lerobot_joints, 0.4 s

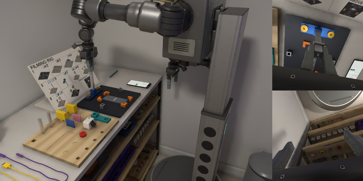R joints -27 6 -12 131 -1 -104 14, 226 -222 26, 0 0 -100, 0 100 0, 110. L joints 97 11 -119 74 -65 13 -20, 604 149 200, 1 0 -100, 11 -99 0, 15. Torso joints 876. Base. Camera -258 1043 703, 46 -75 -48, -86 -51 -2
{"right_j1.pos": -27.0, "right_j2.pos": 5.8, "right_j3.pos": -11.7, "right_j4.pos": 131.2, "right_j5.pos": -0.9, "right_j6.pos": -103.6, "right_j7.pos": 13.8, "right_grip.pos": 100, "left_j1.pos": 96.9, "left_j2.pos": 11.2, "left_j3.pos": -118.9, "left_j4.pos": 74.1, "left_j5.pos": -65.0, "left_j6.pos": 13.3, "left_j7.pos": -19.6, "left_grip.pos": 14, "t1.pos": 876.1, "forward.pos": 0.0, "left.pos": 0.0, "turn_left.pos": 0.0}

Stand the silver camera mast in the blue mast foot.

{"right_j1.pos": -27.0, "right_j2.pos": 5.8, "right_j3.pos": -11.7, "right_j4.pos": 131.2, "right_j5.pos": -0.9, "right_j6.pos": -103.7, "right_j7.pos": 13.8, "right_grip.pos": 100, "left_j1.pos": 96.9, "left_j2.pos": 11.1, "left_j3.pos": -118.9, "left_j4.pos": 73.9, "left_j5.pos": -65.0, "left_j6.pos": 13.4, "left_j7.pos": -19.6, "left_grip.pos": 27, "t1.pos": 876.1, "forward.pos": 0.1, "left.pos": 0.0, "turn_left.pos": 0.0}
